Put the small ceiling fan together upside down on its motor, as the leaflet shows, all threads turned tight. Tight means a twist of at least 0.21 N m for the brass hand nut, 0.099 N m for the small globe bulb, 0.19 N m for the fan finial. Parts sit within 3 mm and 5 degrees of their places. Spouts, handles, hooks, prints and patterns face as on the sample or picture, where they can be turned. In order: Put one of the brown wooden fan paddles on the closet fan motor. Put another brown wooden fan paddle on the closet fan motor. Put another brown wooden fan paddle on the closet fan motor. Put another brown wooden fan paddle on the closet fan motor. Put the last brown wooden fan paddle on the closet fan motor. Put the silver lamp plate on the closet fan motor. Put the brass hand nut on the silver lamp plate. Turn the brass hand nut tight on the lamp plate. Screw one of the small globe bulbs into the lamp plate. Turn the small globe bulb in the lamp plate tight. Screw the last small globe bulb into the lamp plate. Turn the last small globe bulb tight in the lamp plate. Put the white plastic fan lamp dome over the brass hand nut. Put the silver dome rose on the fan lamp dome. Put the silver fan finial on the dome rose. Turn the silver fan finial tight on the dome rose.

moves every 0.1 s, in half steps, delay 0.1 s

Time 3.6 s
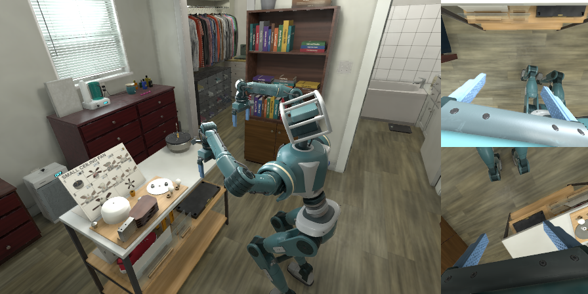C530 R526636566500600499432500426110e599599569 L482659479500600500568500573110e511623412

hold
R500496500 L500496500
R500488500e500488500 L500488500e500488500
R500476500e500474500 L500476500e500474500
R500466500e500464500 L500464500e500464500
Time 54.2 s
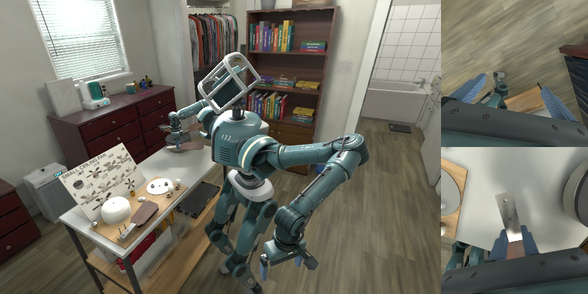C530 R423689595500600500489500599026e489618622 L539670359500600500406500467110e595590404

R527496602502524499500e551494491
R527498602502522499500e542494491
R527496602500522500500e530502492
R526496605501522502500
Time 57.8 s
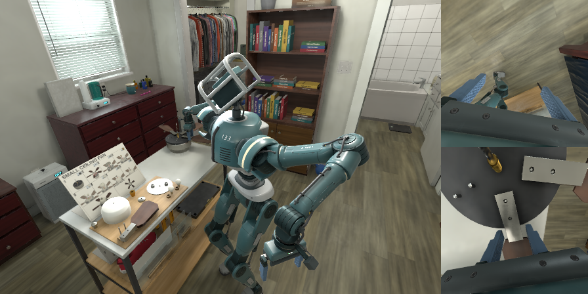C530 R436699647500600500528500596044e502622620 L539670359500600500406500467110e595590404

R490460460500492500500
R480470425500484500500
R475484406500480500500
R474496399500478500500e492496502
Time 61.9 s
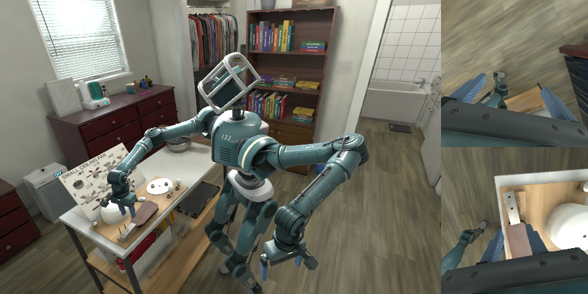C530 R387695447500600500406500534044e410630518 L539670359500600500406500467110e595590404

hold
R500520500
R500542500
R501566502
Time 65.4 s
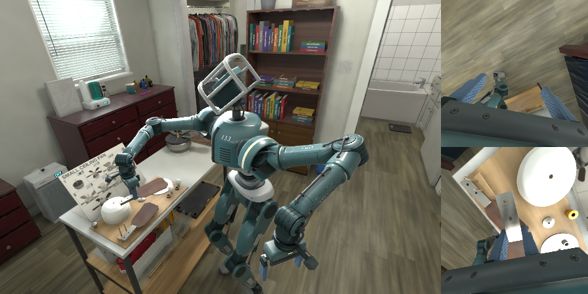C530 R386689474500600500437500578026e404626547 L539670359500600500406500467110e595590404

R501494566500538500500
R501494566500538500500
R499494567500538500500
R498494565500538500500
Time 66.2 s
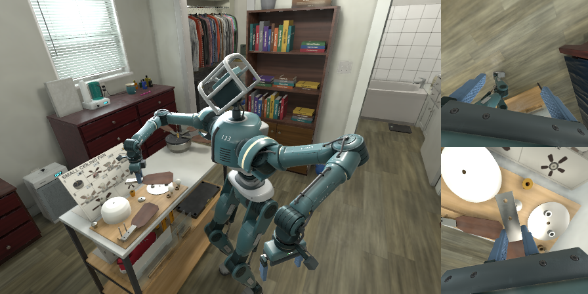C530 R386687504500600500492500600026e410625574 L539670359500600500406500467110e595590404

R499494567500538500500e529490555
R499494567500538500500
R500494564500538500500
R501494566500538500500
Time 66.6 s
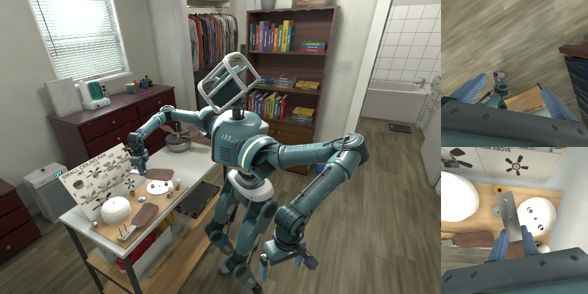C530 R386685518500600500522500598026e417623586 L539670359500600500406500467110e595590404

R500494564500538500500
R501494566500538500500
R501494566500538500500
R499494567501538502500
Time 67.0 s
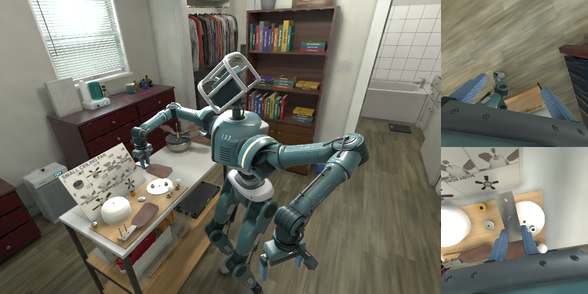C530 R386684533500600499549500587026e425623597 L539670359500600500406500467110e595590404

R499494567503538501500
R501492566502538499500
R500492564500538500500
R501494566500538500500
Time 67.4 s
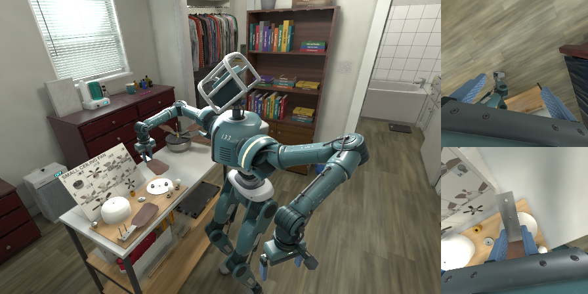C530 R385683548500600500573500569026e433623605 L539670359500600500406500467110e595590404

R499494567500538500500
R499494567500538500500
R501494566500540500500
R501492566501540502500
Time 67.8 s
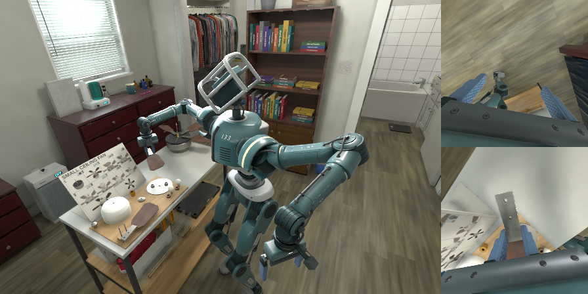C530 R385682562500600500590500544026e442623611 L539670359500600500406500467110e595590404

R501492566503538501500
R501494566502538499500e527504516
R501494566500538500500e527506514
R501494566500538500500e527504514
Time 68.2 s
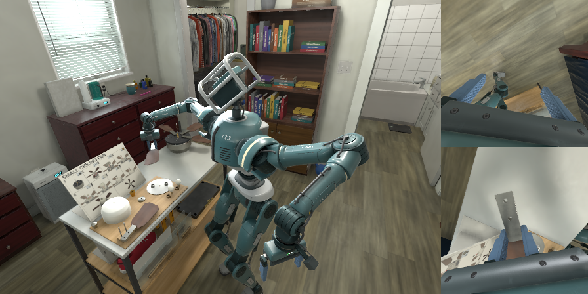C530 R385681577500600500599500515026e449622615 L539670359500600500406500467110e595590404

R501494566500538500500e523500511
R501494566500538500500e520500510
R500496564501538502500e520500508
R500498564501538502500e519500507
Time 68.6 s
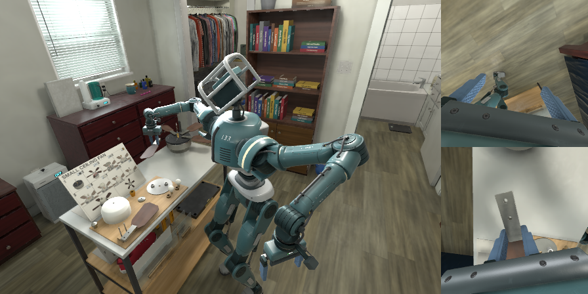C530 R385680592500600500599499486026e455623618 L539670359500600500406500467110e595590404

R501502566502538499500e514500507
R501506566502538499500e511500504
R498508565500538500500e508500503
R501510566501538502500e508500503
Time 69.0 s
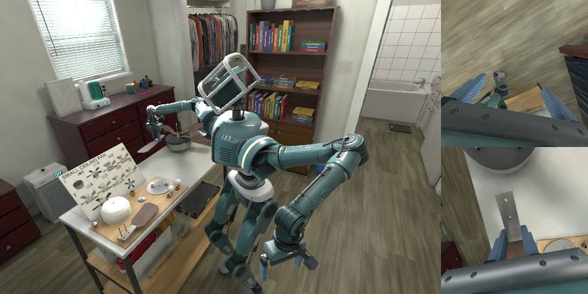C530 R385681606500600500590500457026e459623619 L539670359500600500406500467110e595590404

R502512565501538502500e506500504
R501512566500538500500e501500502
R500510564502538499500e495500498
R500510564502538499500e492500497
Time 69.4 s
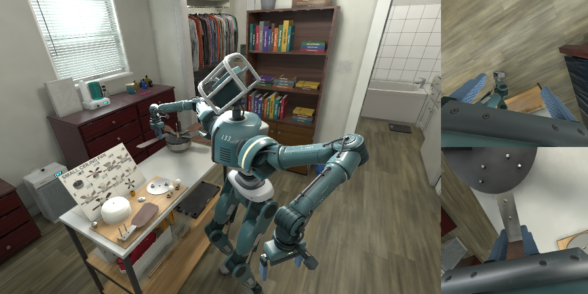C530 R385684621500600499574500433026e460623619 L539670359500600500406500467110e595590404

R500510564500538500500e489502496
R500510564501538502500e485502496
R500514564503538501500e481502493
R501520562502536499500
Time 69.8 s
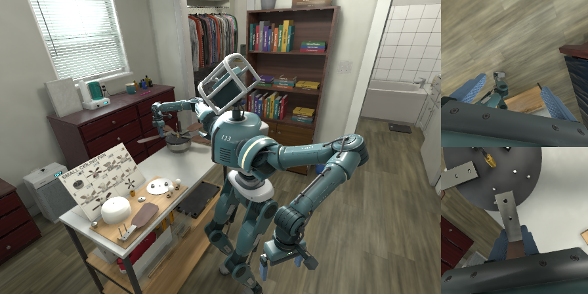C530 R384686636500600500551500414026e457623618 L539670359500600500406500467110e595591404

R499532540500524500500
R501538520500512500500
R501524506
R501506502
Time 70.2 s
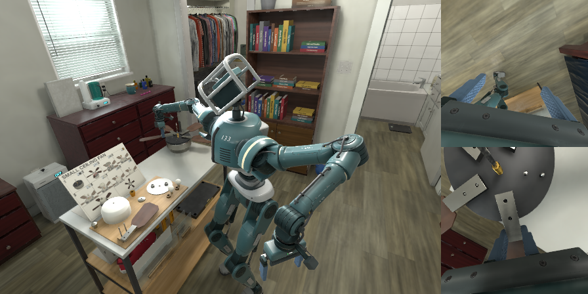C530 R384693645500600500533500406026e452624616 L539670359500600500406500467110e595591404

hold
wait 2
R500500500
R502504499
R502508499
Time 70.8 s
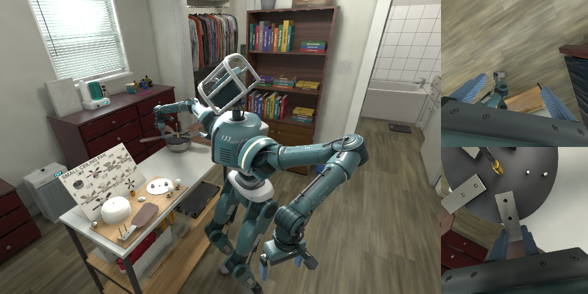C530 R384695645500600500533500406026e452624616 L539670359500600500406500467110e595591404

R501508502
R501508502
R500510500
R499510498
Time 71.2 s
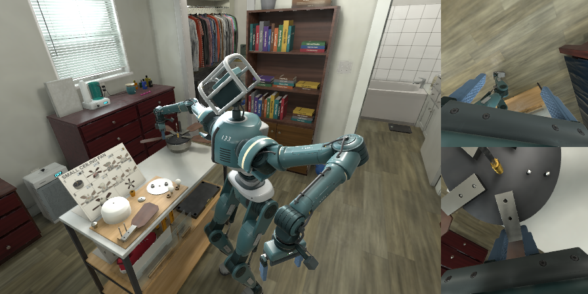C530 R384697646500600500533500406026e451624616 L539670359500600500406500467110e595591404

R500508500
R500508500
R500510500
R500508500
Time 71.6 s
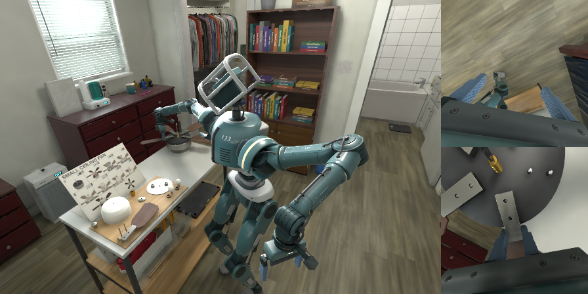C530 R384699646500600500533500406026e450624616 L539670359500600500406500467110e595591404

hold
hold
R500500500
hold
hold
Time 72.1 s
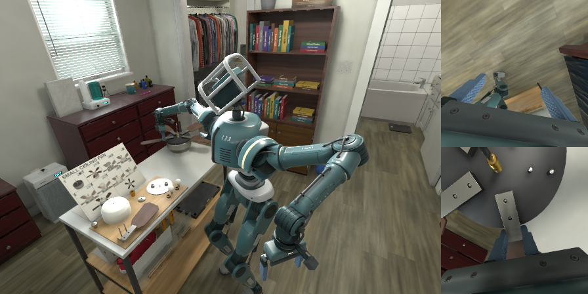C530 R384700646500600500533500406026e450624615 L539670359500600500406500467110e595591404

hold
R500498500
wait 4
R500500500500500500518
hold
hold
hold
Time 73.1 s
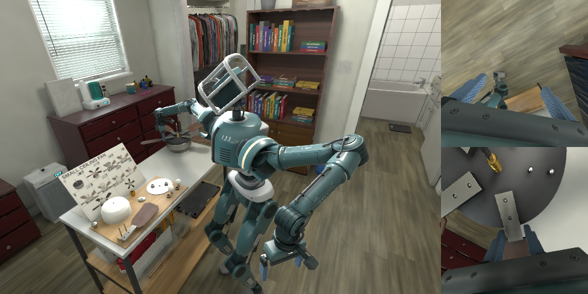C530 R384700645500600500533500406042e450624616 L539670359500600500406500467110e595591404

hold
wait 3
R499480498500498500500
R499460494500496500500
R500460471500484500500
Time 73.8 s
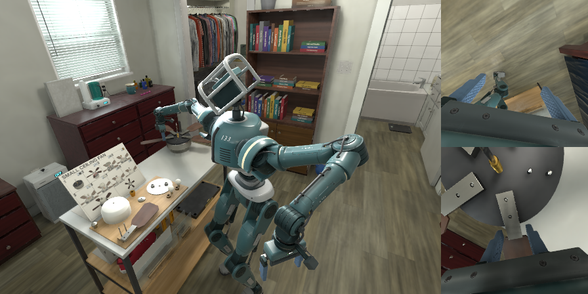C530 R384697645500600500534500406044e451624616 L539670359500600500406500467110e595591404

R499472447500470500500
R501486437500464500500
R500496436500462500500
R500500436500462500500
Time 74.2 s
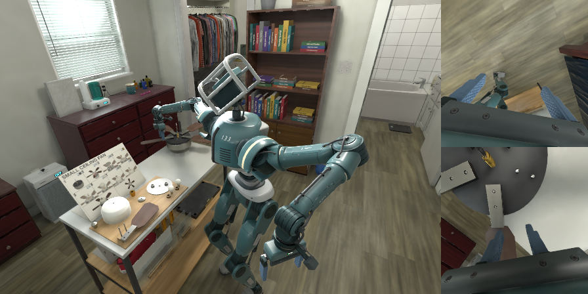C530 R385692634500600500554500416044e456623618 L539670359500600500406500467110e595591404

R500500436500462500500
R499502434499462498500
R498502435497462499500e498504501
R499500434498462501500e501508502
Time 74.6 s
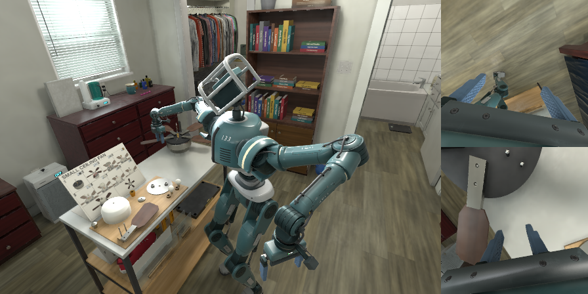C530 R385692619500600500576500435044e458622619 L539670359500600500406500467110e595591404

R500500436500464500500
R501502437499462498500
R500502436499462498500
R499502434500462500500
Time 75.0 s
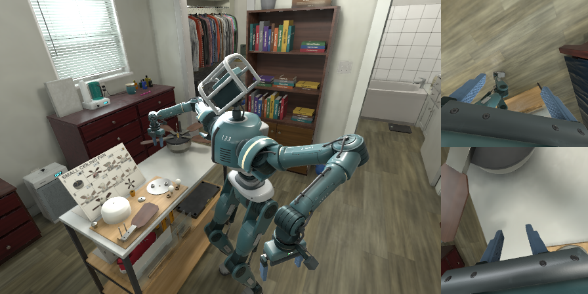C530 R385692605500600500592500460044e458623618 L539670359500600500406500467110e595591404

R500502436500462500500
R500502436500464500500
R499502434500464500500
R498502435499462498500
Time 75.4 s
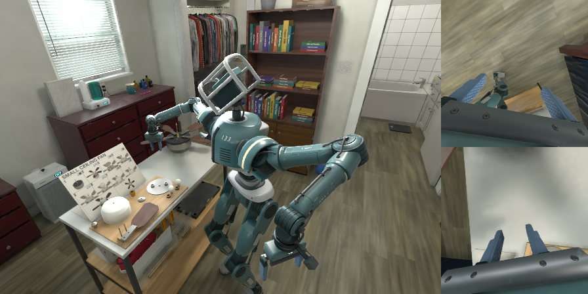C530 R385692591500600501599500488044e454623617 L539670359500600500406500467110e595591404

R500500436499462498500
R500500436498462501500
R499502434498462501500
R499502434500462500500
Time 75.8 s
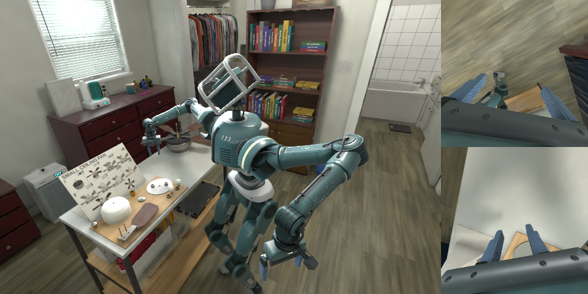C530 R385692576500600500598500518044e449623615 L539670359500600500406500467110e595591404

R500502436500464500500
R500502436500464500500
R500500436500462500500
R500500436500462500500
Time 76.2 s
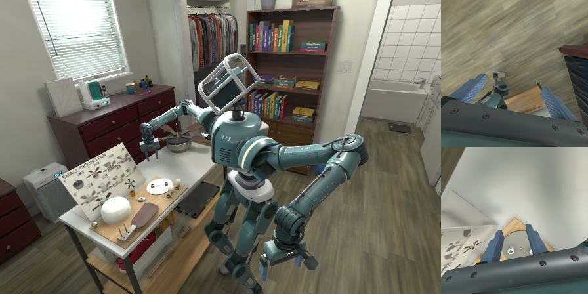C530 R385693562500600500589500545044e442624611 L539670359500600500406500467110e595591404

R500502436499462498500
R499502434499462498500
R499502434500464500500
R499502434500462500500e460500468
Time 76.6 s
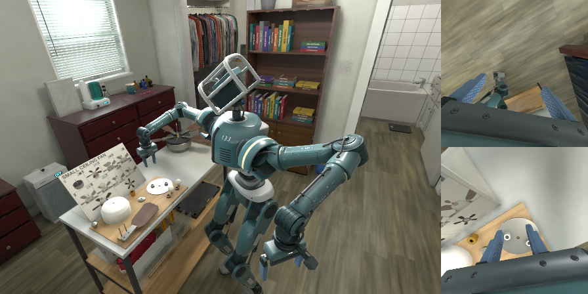C530 R385693547500600500572500569044e434626605 L539670359500600500406500467110e595591404

R500500436500462500500e461494465
R500500436500462500500e466500465
R500502436500464500500
R499502434500464500500
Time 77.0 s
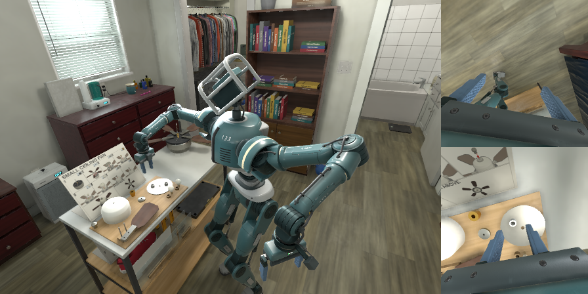C530 R386693533500600500549499587044e425626597 L539670359500600500406500467110e595591404

R499502434498462501500
R500502436500462500500
R500500436500462500500
R501500433500462500500
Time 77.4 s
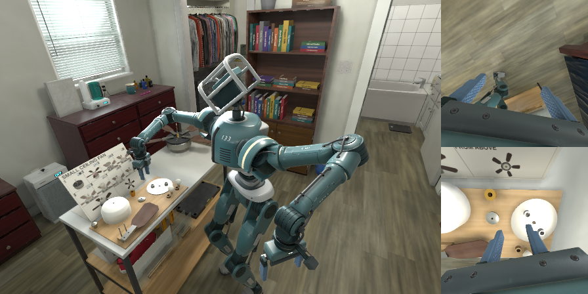C530 R386694518500600501522500598044e417628587 L539670359500600500406500467110e595591404

R500502436500462500500
R500502436500462500500
R500500436499464498500e477496447
R502500435499464498500
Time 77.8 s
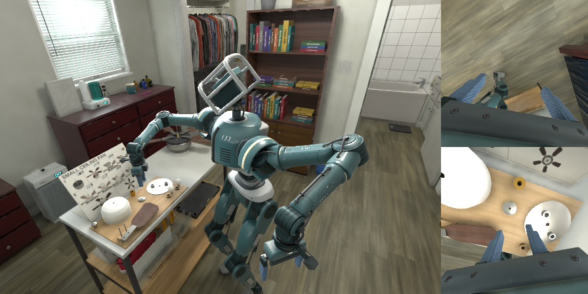C530 R386694504500600500493500600044e411629576 L539670359500600500406500467110e595591404

R499502434500462500500
R500502436498462501500
R500502436498462501500
R502502435500462500500
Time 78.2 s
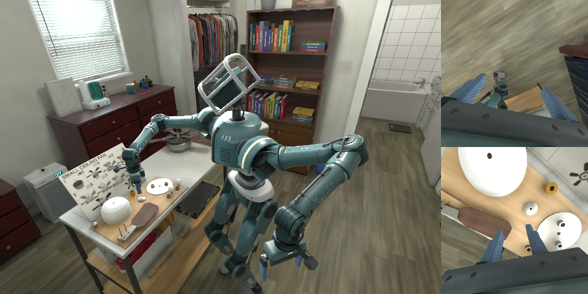C530 R386694490500600500464500593044e407629563 L539670359500600500406500467110e595591404

R502500435500462500500
R500500436500462500500
R500502436500464500500
R500502436500464500500
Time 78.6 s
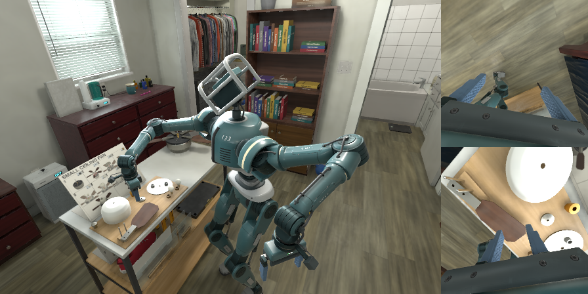C530 R386695475501600500439500579044e405630549 L539670359500600500406500467110e595591404

R502502435500462500500
R500502436498462501500
R500500436498462501500
R500500436500462500500
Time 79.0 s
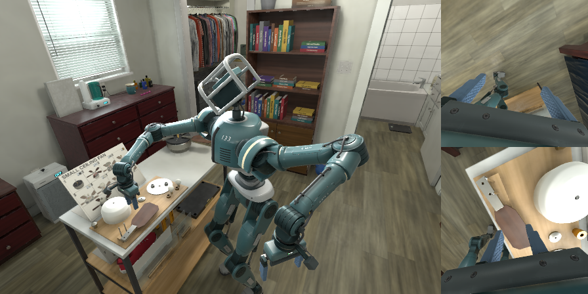C530 R386695461501600500419501558044e405631534 L539670359500600500406500467110e595591404

R502502439501464502500
R501502451501472502500
R500500467500480500500
R499500483
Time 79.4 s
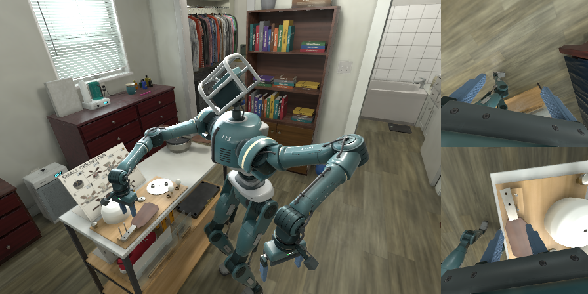C530 R387695449500600501407500537044e409631520 L539670359500600500406500467110e595591404

R499500494498498501500
hold
hold
R500522500
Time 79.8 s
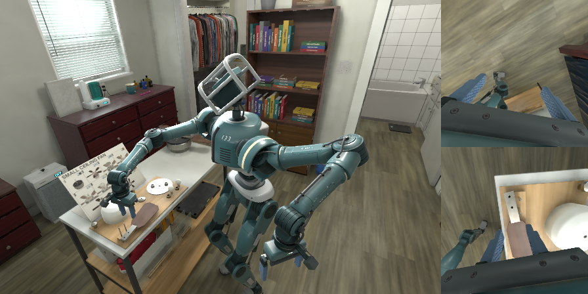C530 R387695447500600500406500534044e410631518 L539670359500600500406500467110e595591404

R500548500
R500576500
R500590500
R501580502
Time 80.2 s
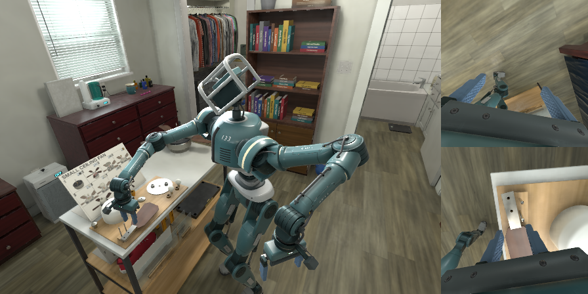C530 R387708447500600500406500535044e411636517 L539670359500600500406500467110e595591404

R500558500
R500530500
R500508500
hold
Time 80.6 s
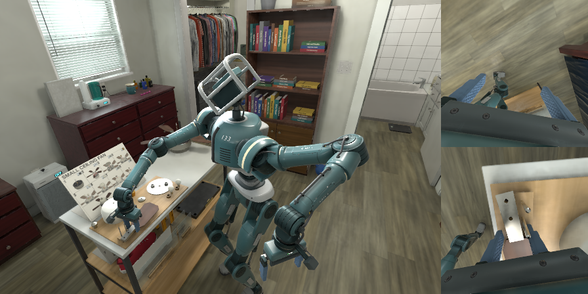C530 R387718447500600500406500535044e413643514 L539670359500600500406500467110e595591404

hold
R500500500500500500460
R500500500500500500460
R500500500500500500460
hold
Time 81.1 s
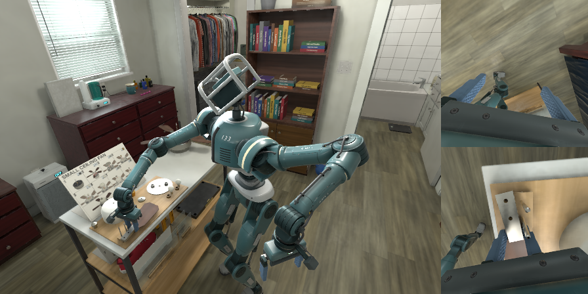C530 R386718447500600500406500535028e413643515 L539670359500600500406500467110e595591404

hold
hold
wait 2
R500482500
R500464500
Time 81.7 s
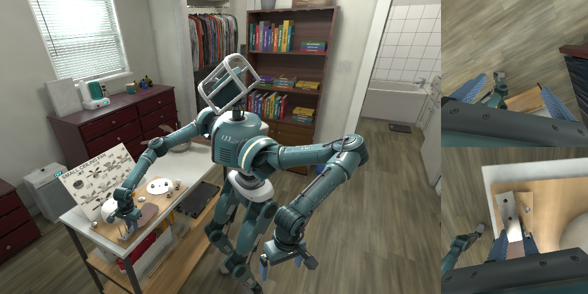C530 R387718447500600500406500535026e413643515 L539670359500600500406500467110e595591404

R499452498
R500448500
R500448500
R500448500
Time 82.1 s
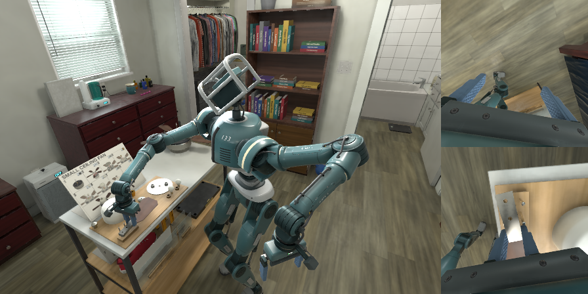C530 R386708447500600500406500535026e411638517 L539670359500600500406500467110e595591404

R501444502
R501438511500504500500
R505442538500518500500
R509454565500530500500
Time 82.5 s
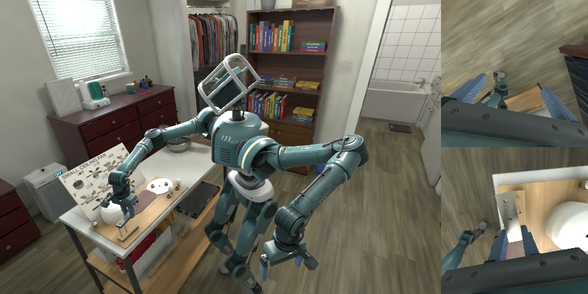C530 R387695449500600500407500537026e409632519 L539670359500600500406500467110e595591404

R509474580500536500500
R512490585499538498500
R512498585499538498500
R512500585500538500500e498490588
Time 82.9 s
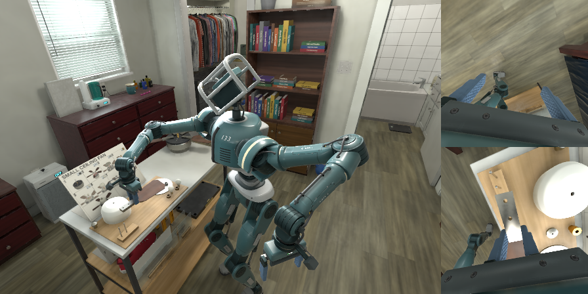C530 R389690467500600500421500561026e405628538 L539670359500600500406500467110e595591404

R512500585500538500500
R512500585502536499500
R510500586502536499500
R510500586500538500500
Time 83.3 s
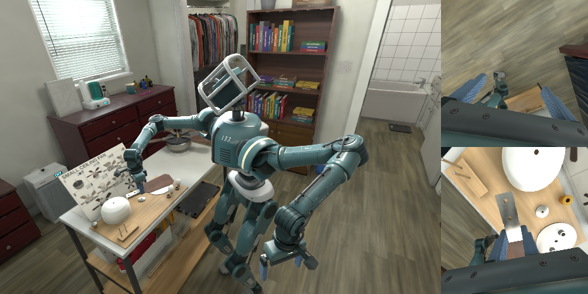C530 R392690486500600500441500581026e405627557 L539670359500600500406500467110e595591404

R512498585500538500500
R512498585500538500500
R511498583500538500500
R511498583500536500500
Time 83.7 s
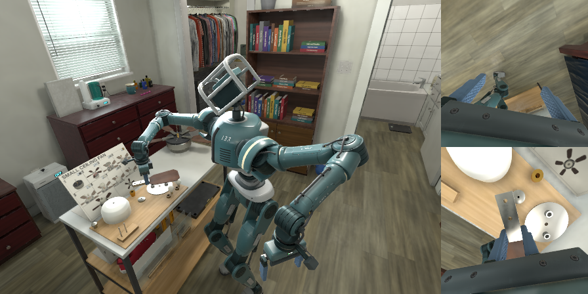C530 R394690505500600500467500595026e411627575 L539670359500600500406500467110e595591404

R512498585500536500500
R512498585500538500500
R512498585502538499500
R512498585502536499500
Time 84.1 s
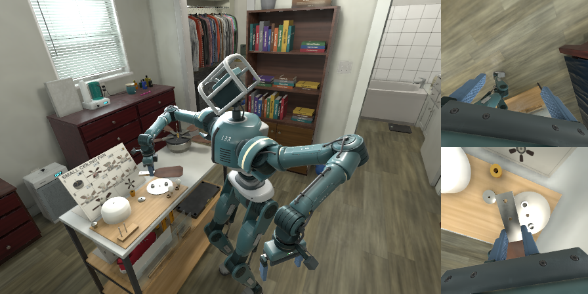C530 R397690524499600500496500600026e420626592 L539670359500600500406500467110e595591404

R511498583500536500500
R512498585500536500500
R512498585500538500500
R512498585500538500500
